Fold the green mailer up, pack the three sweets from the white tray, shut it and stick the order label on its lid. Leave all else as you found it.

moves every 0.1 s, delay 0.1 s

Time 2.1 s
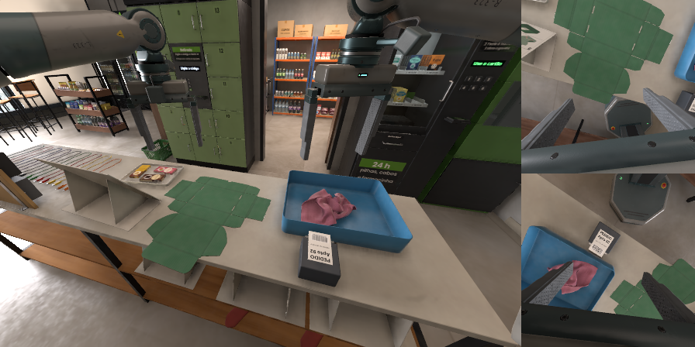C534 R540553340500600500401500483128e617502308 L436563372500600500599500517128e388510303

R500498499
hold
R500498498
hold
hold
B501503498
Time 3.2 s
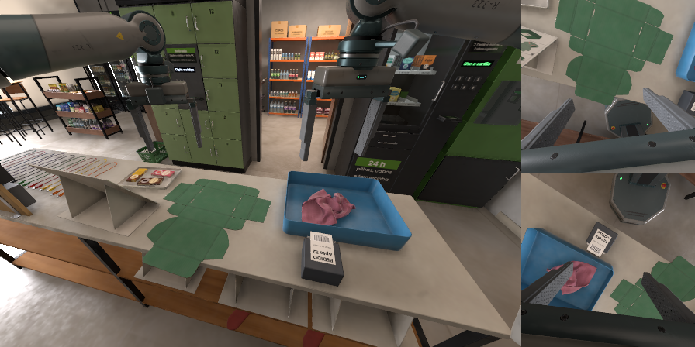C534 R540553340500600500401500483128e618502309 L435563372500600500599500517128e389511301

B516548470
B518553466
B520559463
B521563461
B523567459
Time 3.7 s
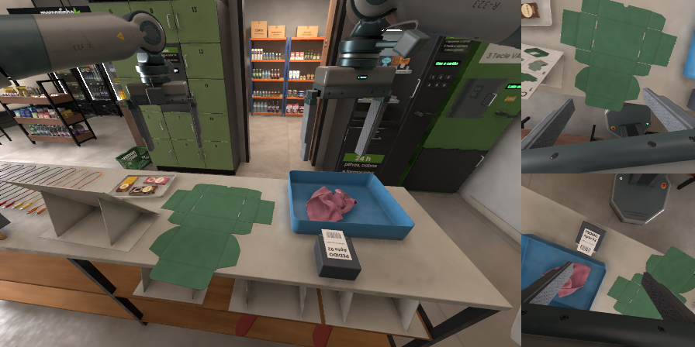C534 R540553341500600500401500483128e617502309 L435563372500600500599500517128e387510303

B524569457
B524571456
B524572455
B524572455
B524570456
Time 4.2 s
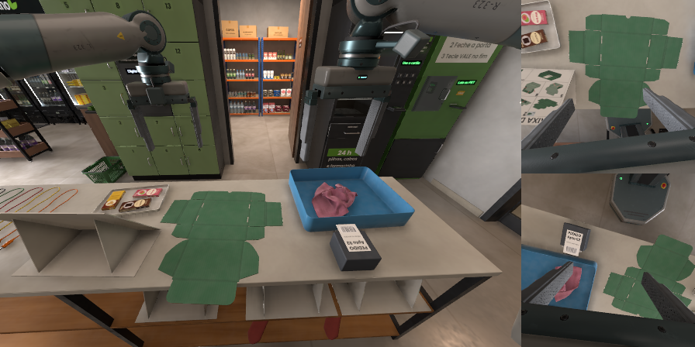C534 R541553341500600500401500483128e620502310 L436563372500600500599500517128e391510301

B523567458
B522564460
B521560463
B519555466
B517550469
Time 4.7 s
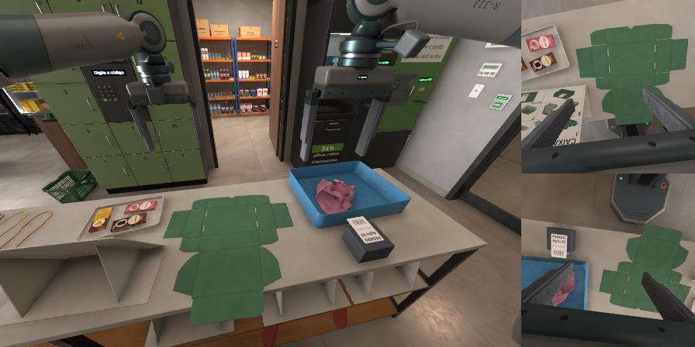C534 R541553340500600500401500483128e620502309 L436563372500600500599500517128e390510301

B514543473
B511536477
B509529482
B507521487
B504512493
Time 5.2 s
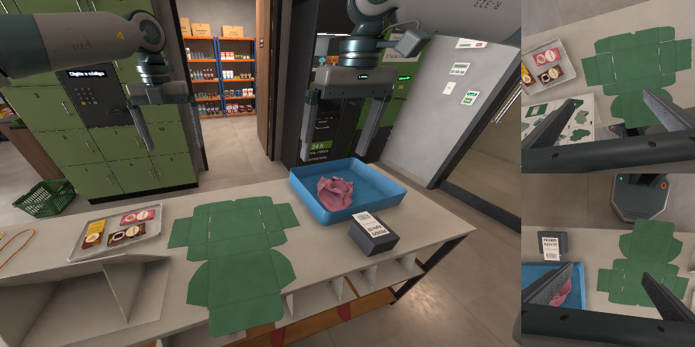C534 R541553340500600500401500483128e619502308 L436563372500600500599500517128e389510302

hold
hold
hold
hold
hold
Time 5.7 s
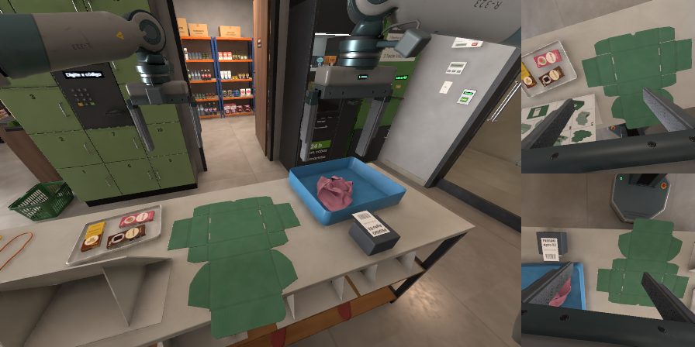C534 R541553340500600500401500483128e617502308 L436562372500600500599500517128e388510303

hold
hold
hold
hold
hold
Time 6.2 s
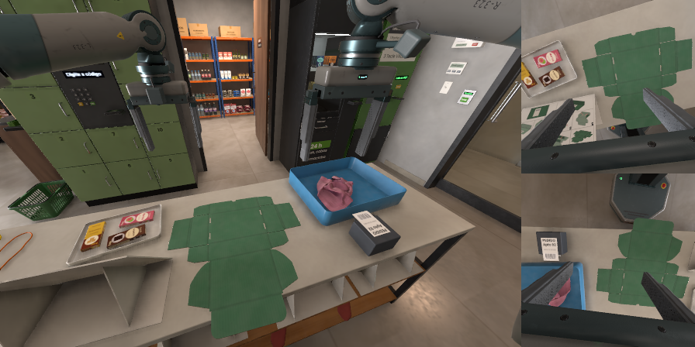C534 R541553340500600500401500483128e617502308 L436563372500600500599500517128e388510303

L501500499500500499500
L503502499500499498500
L507504499500498496500
L511505498500497493500
L516507498500496490500
L521509497500494488500e492510501
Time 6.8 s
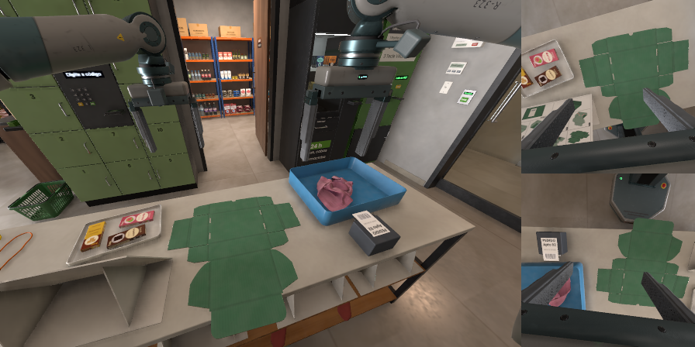C534 R541553340500600500401500483128e617502308 L438564372504600500598496519128e387512303

L527510497499492485500e491512501
L531509496499491482500e489513501
L536508495498489479500e487517501
L539506494496487476500e484520500
L542504494495485474500e483523500
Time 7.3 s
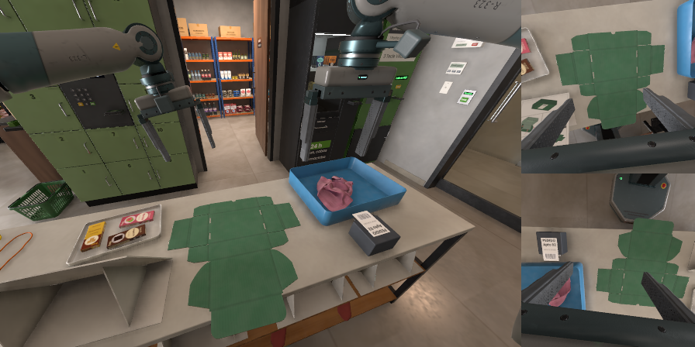C534 R541553340500600500401500483128e617502308 L449568371525597500593476530128e382517302

L545499493493483472500e481524499
L546494492491481469500e479527498
L546487492488479467500e478528497
L545481493485477465500e477530495
L542474494481475463500e477532495
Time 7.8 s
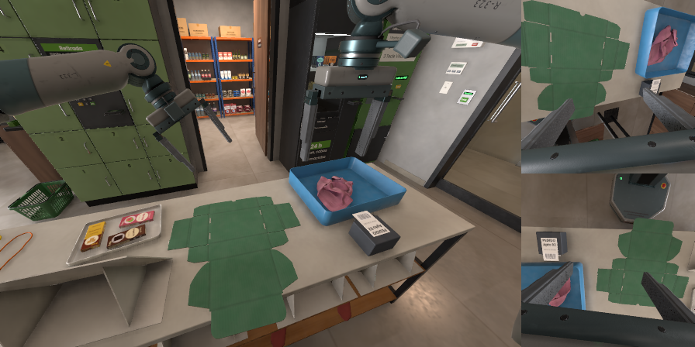C534 R541553340500600500401500483128e617502308 L466567369558581500569450553128e374525301

L538467495478474461500e475533492
L532457497475474459500e474535490
L526446499472474457500e475534489
L518435501470475455500e476533488
L510426503469478455500e477530486
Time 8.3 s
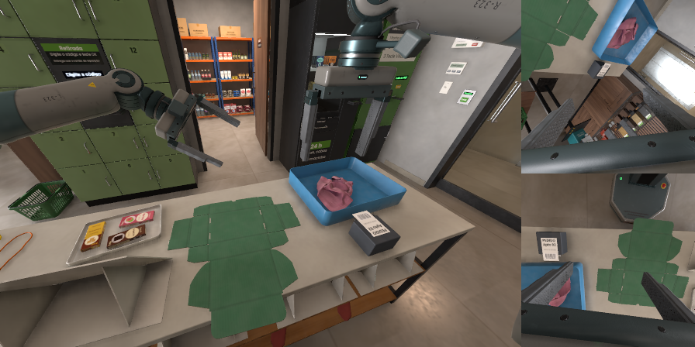C534 R541553340500600500401500483128e618502308 L479553368590544507518449584128e365536297

L500421504470480455500e479527486
L491420506470483457500e481524486
L482423508470484459500e482521485
L474428511470485460500e483520485
L466436514468485462500e483520484
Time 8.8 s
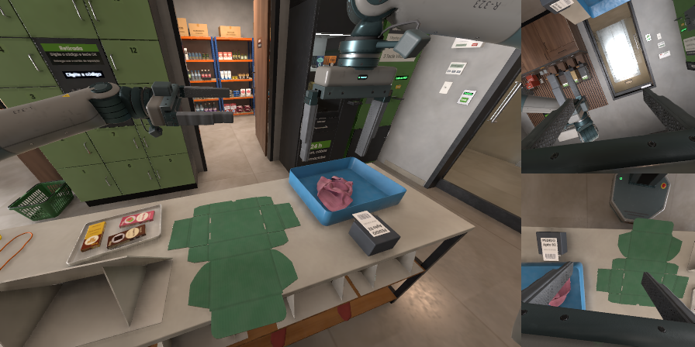C534 R541553340500600500401500483128e618502308 L479525370597496523476488596128e357544291

L461447516466486463500e484519484
L457459517464487465500e485518484
L456472519462488467500e486519485
L459485521460489469500e489518488
L466498525458491471500
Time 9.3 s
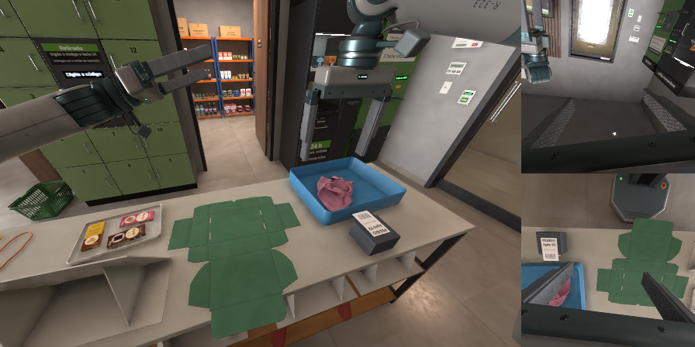C534 R541553340500600500401500483128e618502308 L464507377583471548467545583128e351549284

L478510531457494472500
L491521538455496474500e511520518
L504532543455497478500e519519528
L514545543455496486500e524515533
L520555535459495498500e525502531
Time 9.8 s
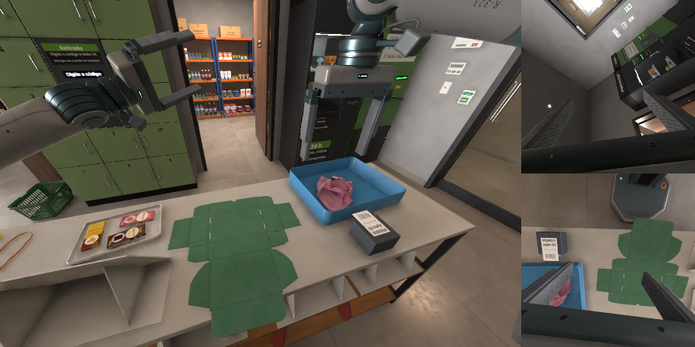C534 R541552341500600500401500483128e617502308 L458514392568483571487593535128e354555289

L519561522463495510500e522490525
L513564508468496520500e517479517
L506562495472498526500e513473511
L499560484475500530500e511469507
L494557476476502531500e511467505
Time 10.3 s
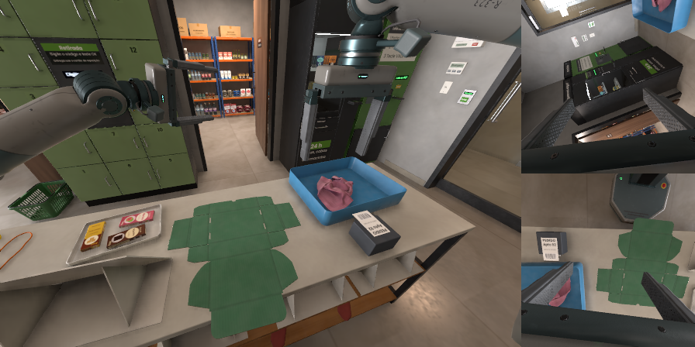C534 R541553340500600500401500483128e618502308 L463538397563528573466594493128e360550296

L490553469477503531500e510467503
L486548463477505530500e511468503
L483542457478507529500e511468502
L481536453478508528500e511469501
L479530451479509526500e511471501
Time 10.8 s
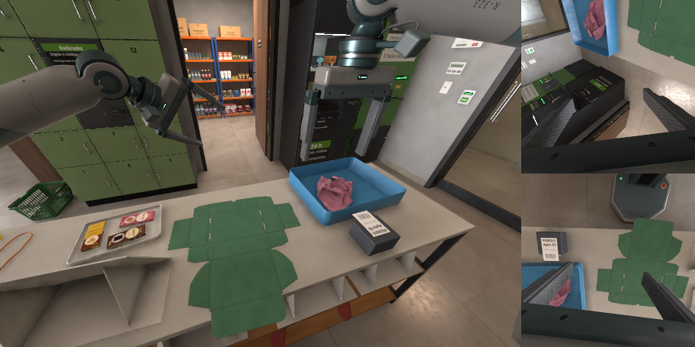C534 R541553340500600500401500483128e617502308 L459555386550565557436572474128e363538296

L478524450479510525500e511473501
L477518450480510523500e510475500
L477512451481510521500e510475499
L477509452482510519500e509478499
L478505455484510517500e508480498
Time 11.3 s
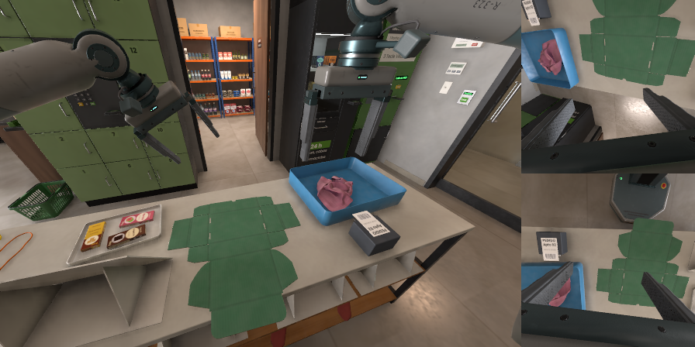C534 R541553340500600500401500483128e617502308 L450563368531589532414541469128e366528295

L479502458485510515500e508483499
L480499462486509513500e507485499
L482497466487508511500e507486499
L484496470489507510500
L487496473491506508500
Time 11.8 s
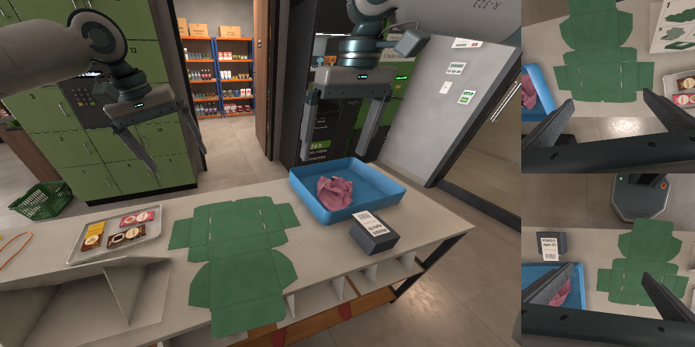C534 R541553340500600500401500483128e617502308 L442564352516598511405518475128e368521293

L489496478492505507500
L491496482494504505500
L494497487495503504500
L496498492
hold
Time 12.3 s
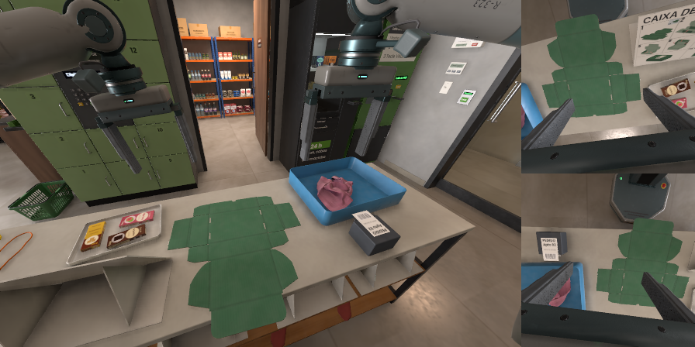C534 R541553340500600500401500483128e617502308 L439563346509600502403509479128e369520293

hold
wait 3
L500498498
L500498497
hold
hold
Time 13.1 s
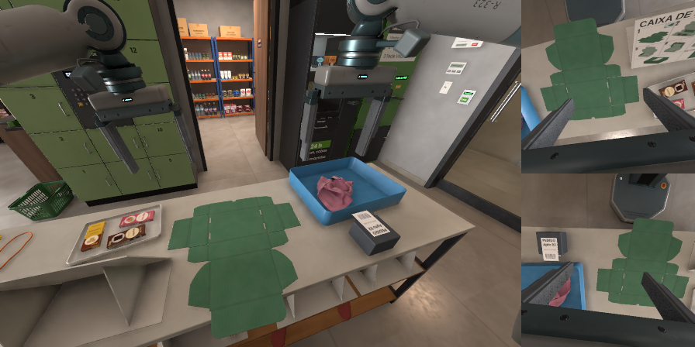C534 R541553340500600500401500483128e617502308 L438563345509600502403509479128e369519293

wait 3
R498500498500500501500
R495500497499500502500
R490501495498499504500
R485502493497499507500e499502503
R480502491495499509500e500503503
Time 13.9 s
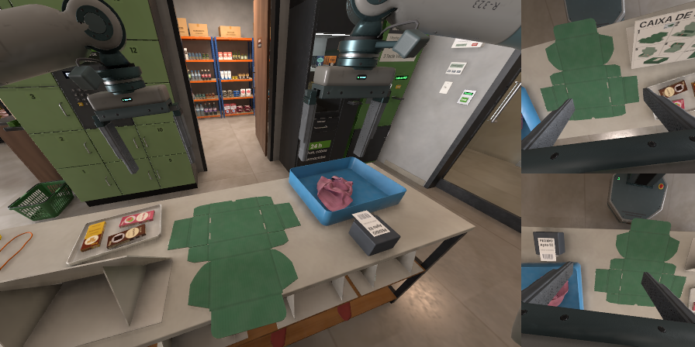C534 R538553340497600498402496483128e617503309 L438563345509600502403509479128e369519293

R476502489494499511500e500503503
R471501488493499514500e500505505
R465500486492500516500e501507505
R461497485491500519500e501508506
R456494484490501521500e501509506
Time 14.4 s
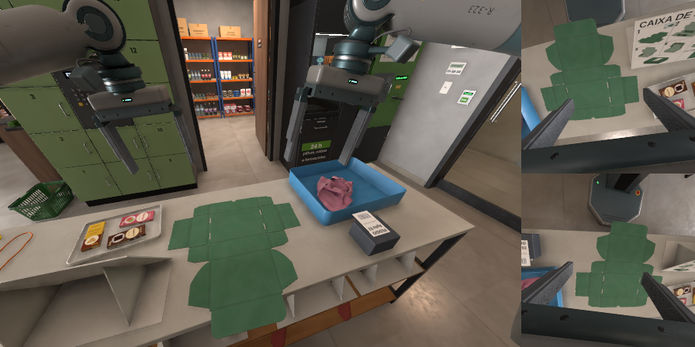C534 R527554336479597489404478483128e618504310 L438563345509600502403509479128e369519293

R453490483489502523500e502509506
R450485483487503525500e502510507
R448480484486505527500e502511507
R446474487485506528500e502512508
R445468491484508530500e502513508
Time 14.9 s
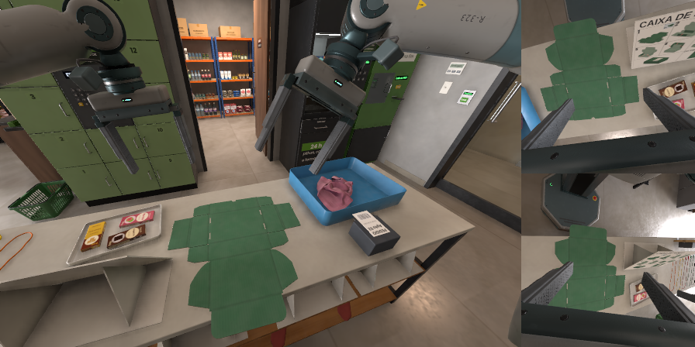C534 R507548330447581475417444495128e619507312 L438563345509600502403509479128e369519293

R445461496483510531500e502513508
R447455503482513532500e503515508
R451450511482516532500e504516508
R455446520480519532500e504516508
R461444530479521532500e504517508
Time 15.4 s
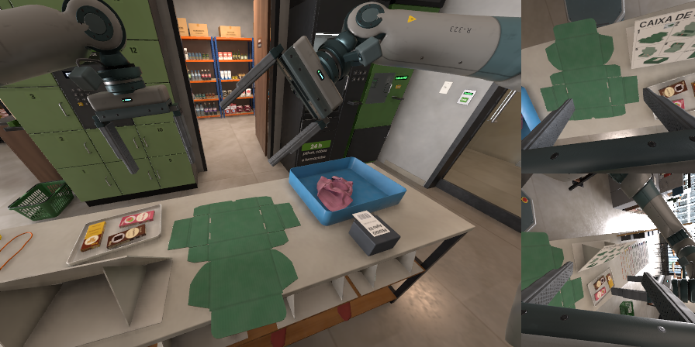C534 R489533332418551472444420520128e620512314 L438563345509600502403509479128e369519293

R467444541477524531500e504517508
R475445552475527530500e503517508
R483448561473529528500e503517508 L500499499
R491454569470531526500e504517507
R499461573467532524500e503516507
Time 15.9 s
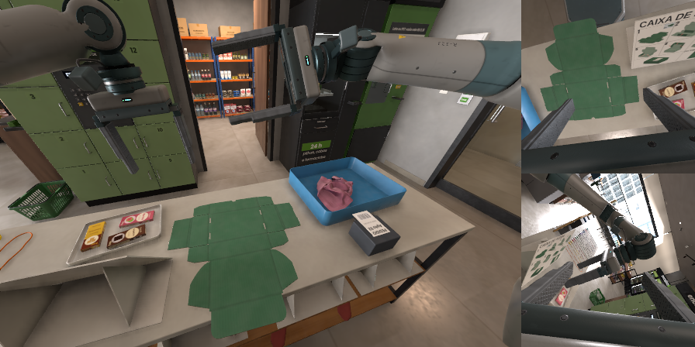C534 R479513350401510493488419558128e621517316 L438563345509600502403509479128e369519293

R505470573463532522500e502514507
R509480569460530519500e501512506
R511491560457528516500
R511501549455524514500
R509509537453521512500e497505506
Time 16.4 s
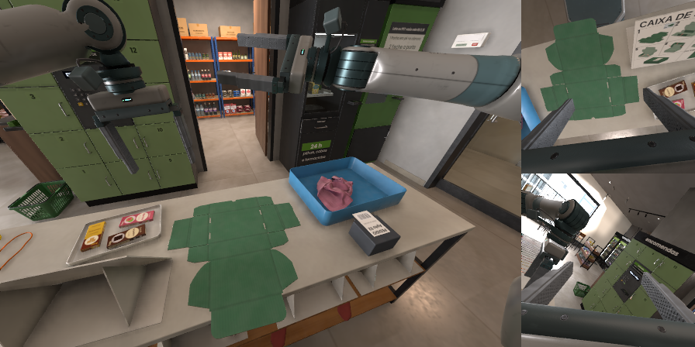C534 R482505377406493534535466587128e622520317 L439562345509600502403509479128e369519293

R507517526453518510500e496503506
R505524517453516507500e495502506
R504533509453515505500e493499505
R504540504453515502500e492498505
R506546500454515498500e490496506
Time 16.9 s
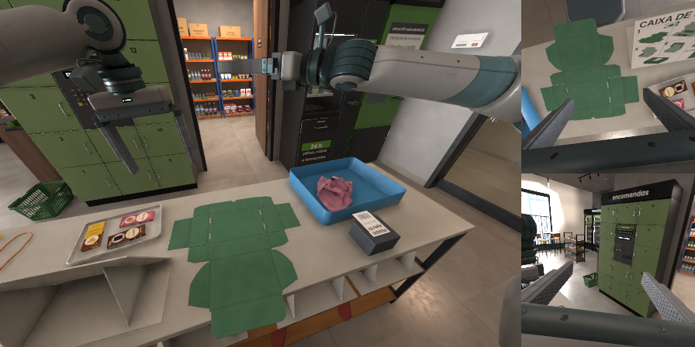C534 R484514383415509552552519583128e620521319 L438563345509600502403509479128e369519293

R509551497455516494500e487494507
R512554495458516489500e485494509
R516554494462516486500e483494510
R520551494467514483500e481495511
R524546493471512481500e480496512
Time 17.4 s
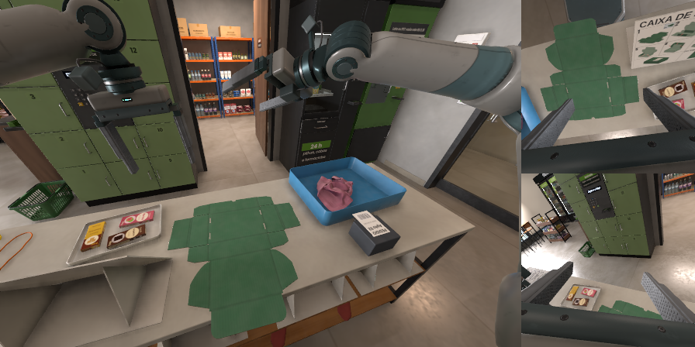C534 R490536383432550553573549547128e616519322 L439563345509600502403509479128e369519293

R526541491474510479500e479496512
R528535489476509479500e479497513
R528530487478507479500e478497513
R529525485480505479500e479498512
R529521483481503480500e479498512
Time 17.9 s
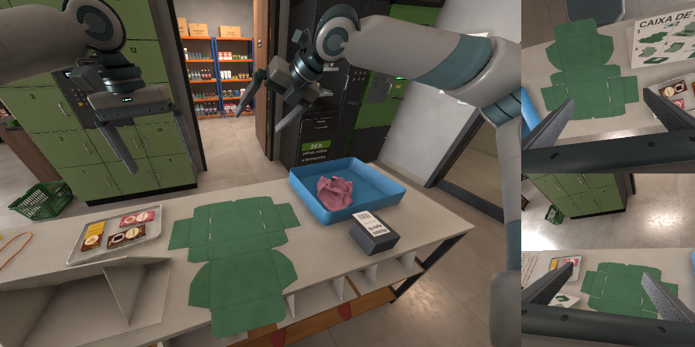C534 R500549379454580539589539525128e609517325 L439563345509600502403509479128e369519293

R528516482482502481500e480499511
R527513480483500482500e481499511
R525509479484499483500e482500510
R524507479485498485500e483500509
R522504479486498486500e484500508
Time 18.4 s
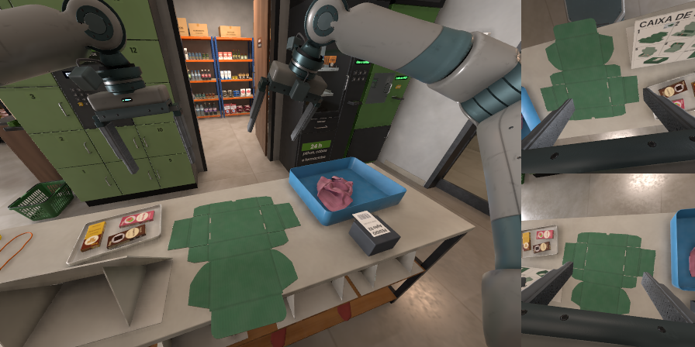C534 R510554372473594520595523519128e603517329 L439563345509600502403509479128e369519293

R521501480487498487500e485500508
R519499481488498489500e486500507
R516498482489497490500e487501507
R514498484490497491500e488501506
R512498486492497492500e490501505
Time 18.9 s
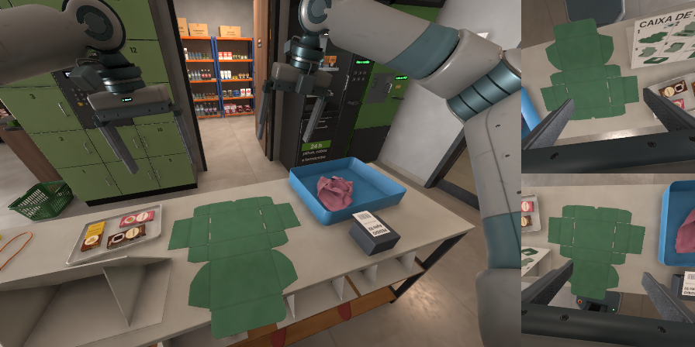C534 R516554366485599506597514519128e599517331 L439563345509600502403509479128e369519293

R510497488493498494500e491501505
R508497490495498495500
R506497493
R504499495498499498500
hold
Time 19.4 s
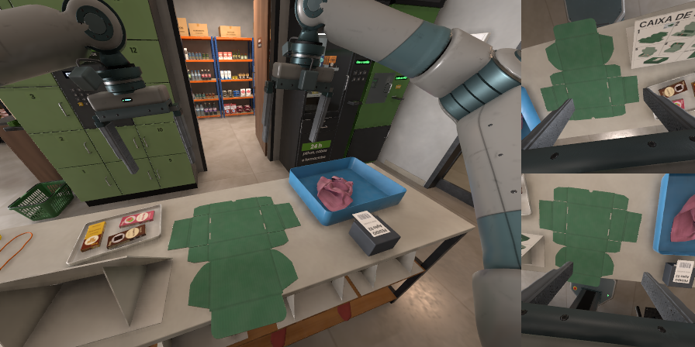C534 R519553363491600499597509521128e597517332 L439563345509600502403509479128e369519293

hold
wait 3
R501498498
hold
hold
R500521497500500500493 L500519499500500500493e497508501
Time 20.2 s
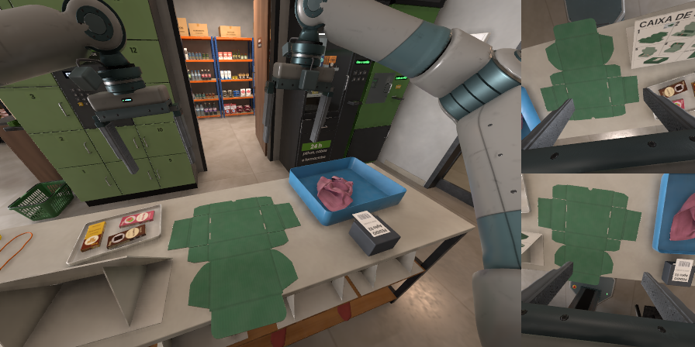C534 R519553363491600498597509521128e597517331 L439563345509600502403509479128e369519293

R500543497500500500486 L500539499500500500486e493518503
R500564497 L500558499e489528504
R501572498500500500492 L500566500500500500492e488534506
R501575498 L500568499e489534506
R501576498500500500493 L501568498501500500493
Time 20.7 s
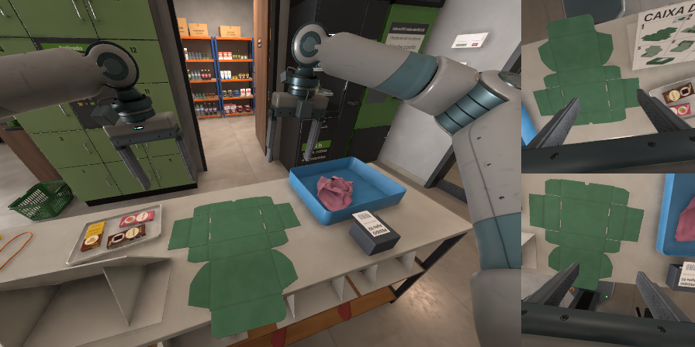C534 R520577362492600498598508521099e602527334 L439584346508600501403508479099e366528294

R500576497 L501568498
R500576498500500500493e508541508 L500568498501500500493
R500577498e506539507 L500568499
R500576498500500501492 L500568499500500500492
R501576498 L500568499e497534506
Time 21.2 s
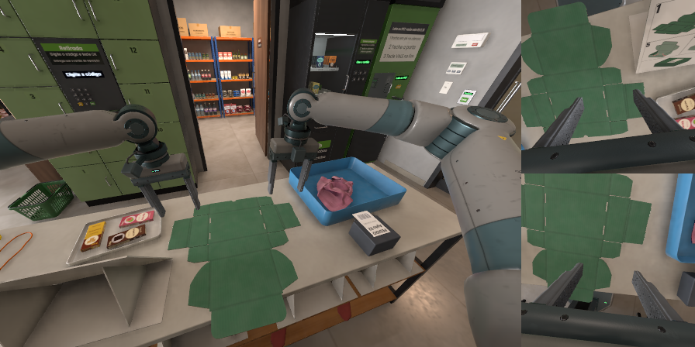C534 R519603362492600498597508521084e605542337 L439608346508600502403508479084e363541296

R501576497500500500493 L500568499500500500493
R501576498500500500500 L501568499
R500577498500500500493e498540505 L501568499501500500493
R500576498 L500569499
R500572498 L500565499
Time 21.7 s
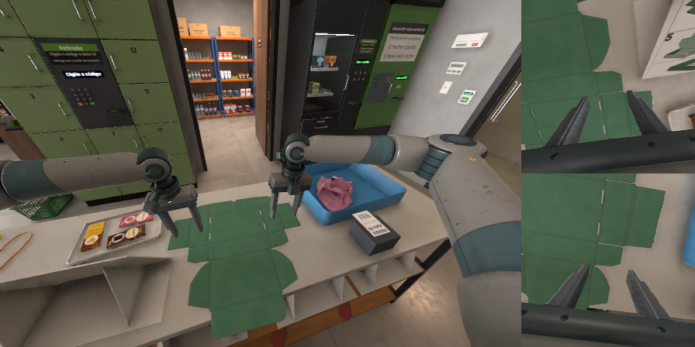C534 R519635362492600498598508520070e606557338 L439636346508600502402508479070e363555298

R500553498 L500548498
R500532498 L500528498
hold
hold
L500500499
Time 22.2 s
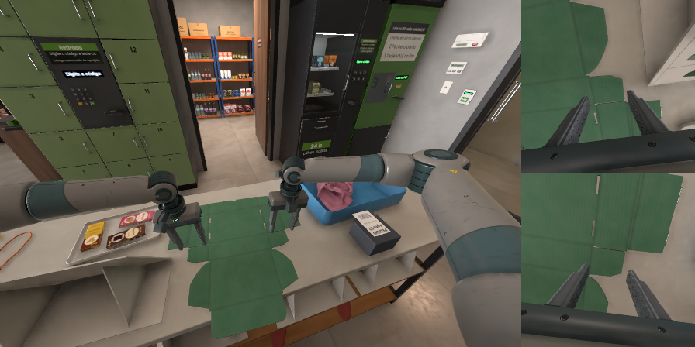C534 R519646362492600498597509521070e605564339 L439646345508600502403508479070e363562299

hold
hold
hold
L500499500
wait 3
R500516501e499501501 L500516500e503507503
R499532503e494518502 L500532500e504516504
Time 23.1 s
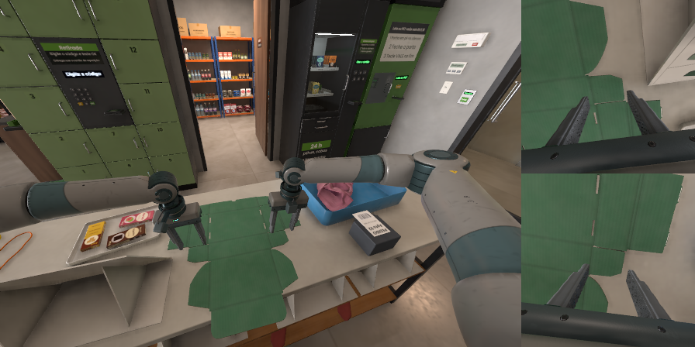C534 R519647362491600498598509520070e605564339 L438648346508600502403508479070e363562299

R499539503 L500538500e505521504
R499534502 L500534500e504519503
R500524501 L499523500
R499516499 L500516499
R497509498 L502509499
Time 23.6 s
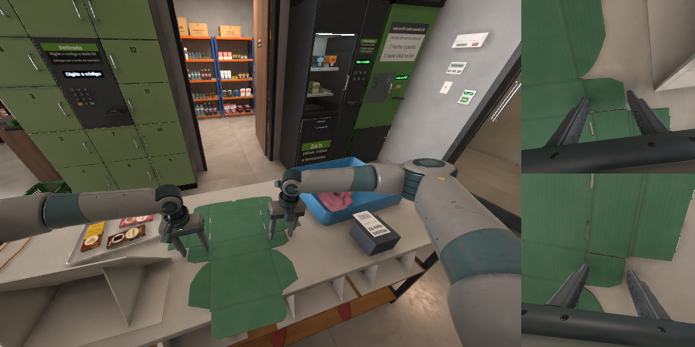C534 R519659363492600498597509521070e604571339 L438659346508600502403508479070e364569300

R494504498 L506504500
R492502498 L508502501
R490501497 L510501501
R491497497 L509496501
R493491497 L507491501
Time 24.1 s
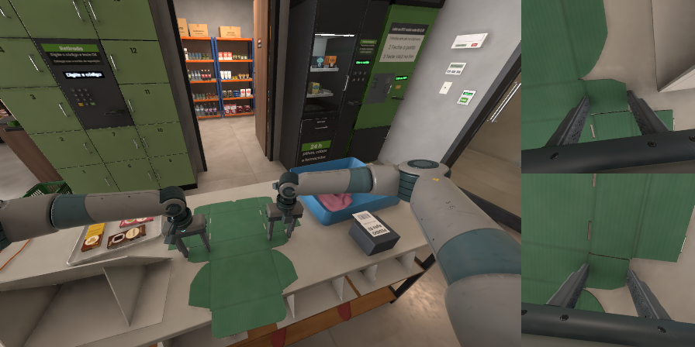C534 R518659363494600498598507520072e601572340 L440660347506600502402507479071e366569302

R492485497 L508485501
R491479497 L509479501
R489476496 L512476500
R486476496 L515476501
R484478495 L517478502
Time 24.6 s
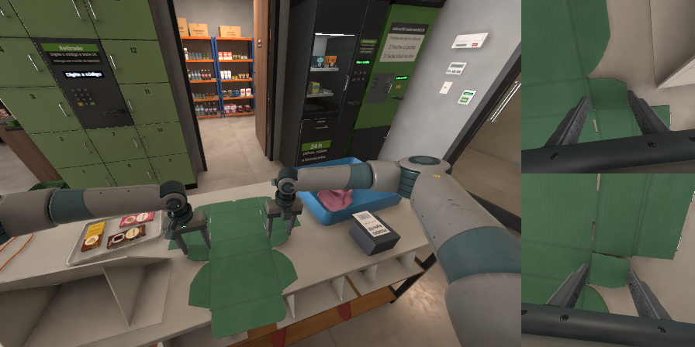C534 R517653363494600499598506520072e601568341 L441653347506600502402506479071e367566303

R481480495499499503488 L519480502500500497488
R477481493499499505500 L524481503501500495500
R469484492498499508479 L532484505502500491488
R459493490497499513500 L540492507502500487500e507505506
R451504488496499517500e491515503 L549504509503501483500
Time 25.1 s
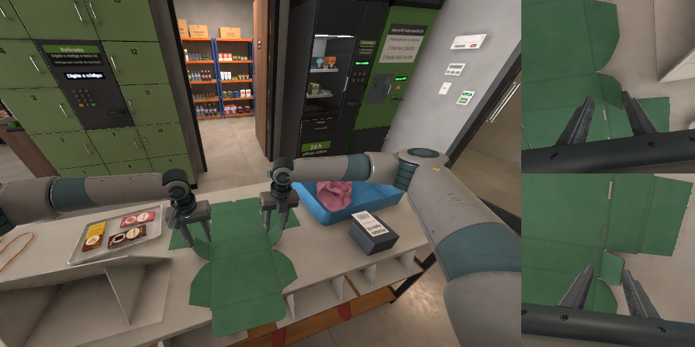C534 R510643363492600499598508520052e597564344 L447644350508600503403508479052e369562307

R447515487495500520500e494526501 L553515510503501480500
R450528488495499520500e495532500 L552527510503501480500
R460539490495500517500e498539498 L541538508502500482500
R474545493496500513500 L528545505502500486500
R481535496497500511500 L517542503502500490500
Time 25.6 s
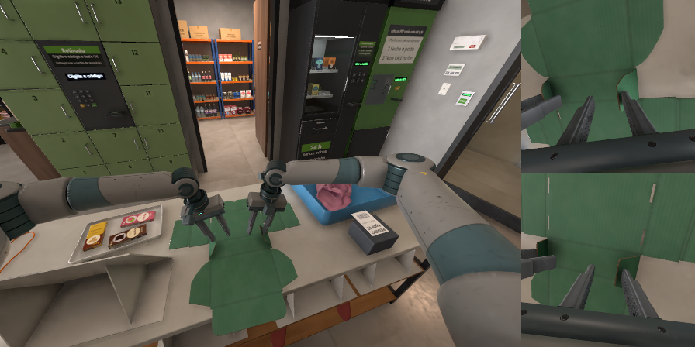C534 R493650358473596493594528519050e593573344 L464650352527596505406528479050e372570308

R487515495 L513517501503500493500
R493508492 L508509496
R497502495501500502503 L505502497
R499481499501500500500 L502480499500500500503
R500458501501500498500 L501457500500500502505
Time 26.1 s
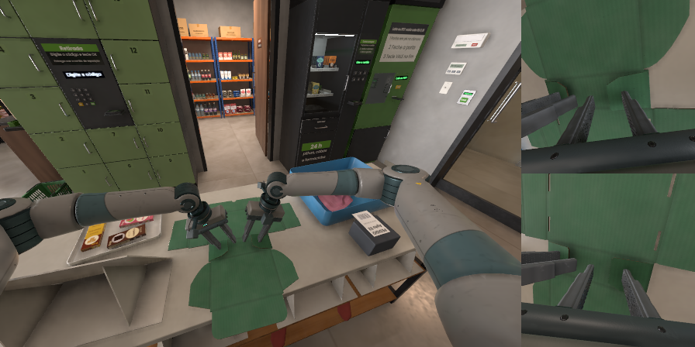C534 R490654357467594493592534519053e594577343 L467654352533594507408533480052e372574307

R500440500501500496500 L500439500500500504500
R501437499501500496500e492459506 L500437498500500504500
R501453498e493469504 L500453498499500504500e504469504
R500472499500500498503e494481503 L500472498499500502500
Re497494501
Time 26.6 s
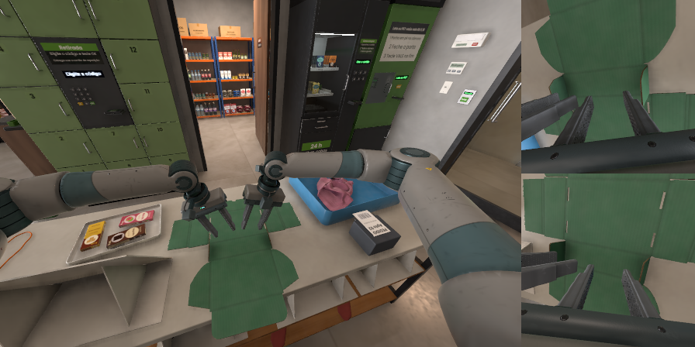C534 R490633357471596494593530520056e593564344 L467633352529596507407529480055e373561308

hold
R500498499
hold
hold
hold
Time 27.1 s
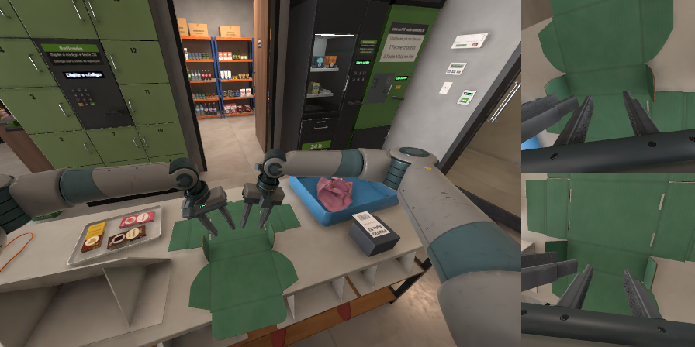C534 R490635357471596494594529520056e593565344 L467635352529596506407529480055e373561308

hold
R515500518501500497503 L479500510500500503503
R530501536502500494504 L457501521499500506505
R544503552502500491500 L438503529498500509500
R551506556502500491500 L430506530498500509500
R556511554502500490500e510497497 L426511525498500510500e485499488
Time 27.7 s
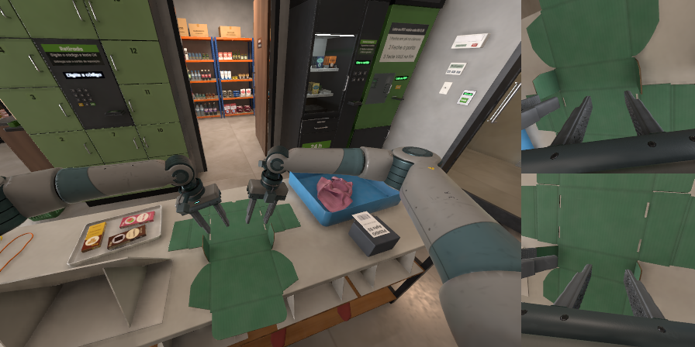C534 R499635367477597495595524520060e595564343 L455635358523597505405524480060e370561306

R560515550502500490500e511500496 L425515520498500509500e484501487
R562520546503500491500e512503495 L423519515498499510500e486502487
R563523543503500491500e510506496 L424523512498499509500e485506487
R559530538503500492500e509510496 L431530509499499509500e488510489
R552536533502500492500 L440536508499500508500
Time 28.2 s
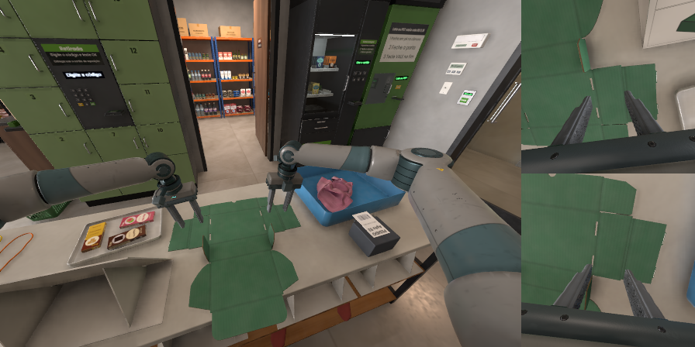C534 R521642386488599497597512521060e600565341 L427642366512599502403512479060e364562300

R539543524502500494500 L455542506499500507500
R527545518502500495500 L468545505
R516541510 L482541502
R508533505 L491532501
R501520501 L499519501
